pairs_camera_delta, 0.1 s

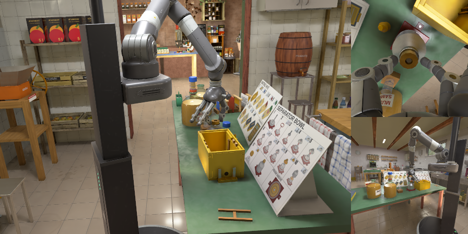R 203 12 1437, 4 95 32, -85 20 -49, 49, tips 0 -38 176, 30 124 157, 0 35 178, -30 124 157. Base. Camera 629, -4 -95 -32

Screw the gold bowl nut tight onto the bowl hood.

position x=+0 y=+0 z=+0 rotation rx=+0.1 ry=+0.3 rz=+0.1 grip=-11 thumb thumb_x=+0 thumb_y=+6 thumb_z=+0 index index_x=+0 index_y=-1 index_z=+0 middle middle_x=+0 middle_y=-5 middle_z=+0 ring ring_x=+0 ring_y=+0 ring_z=+0 | base forward=+0 left=+0 turn_left=+0.0
